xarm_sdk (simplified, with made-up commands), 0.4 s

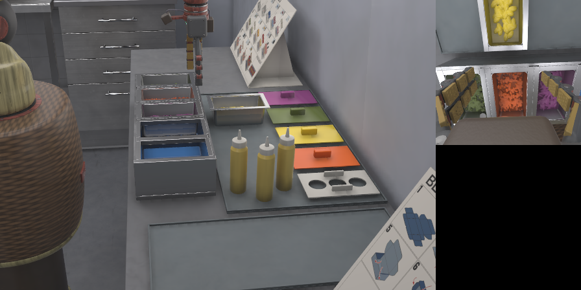R 495 312 156, 0 0 -100, 4 -100 0, 118. Base. Camera 424 -1225 749, 8 88 -47, 100 -8 1
arm.set_servo_cartesian([494.7, 312.3, 156.4, -179.9, -0.2, 2.5])
arm.set_gripper_position(757)
base.move(0.0, 0.0, 0.0)

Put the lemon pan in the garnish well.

arm.set_servo_cartesian([585.5, 319.2, 139.5, -179.9, -0.7, 2.4])
base.move(0.0, -0.1, 0.0)
